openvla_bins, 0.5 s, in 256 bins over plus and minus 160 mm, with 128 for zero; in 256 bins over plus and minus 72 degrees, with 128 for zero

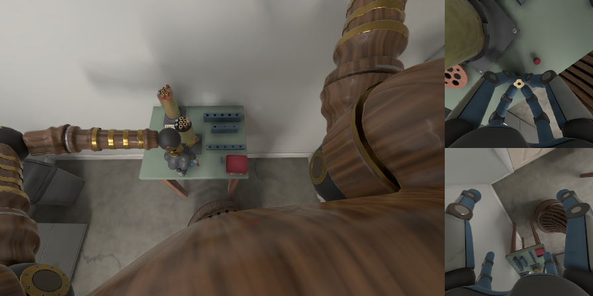R 668 -86 484, 0 43 90, -93 34 -16, 195, tips 0 -110 179, 109 0 179, 0 109 179, -109 0 179. L -189 89 846, 0 43 90, 100 -1 1, 20, tips 0 20 179, 19 1 179, -1 -19 179, -20 0 178. Base. Camera 829, 0 -43 -90

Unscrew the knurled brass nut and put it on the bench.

128 128 128 128 128 128 255 128 128 128 128 128 128 128 128 128 128 128 128 127 130 132 128 128 128 6 127 130 129 130 129 129 128 126 129 126 129 130 128 128 128
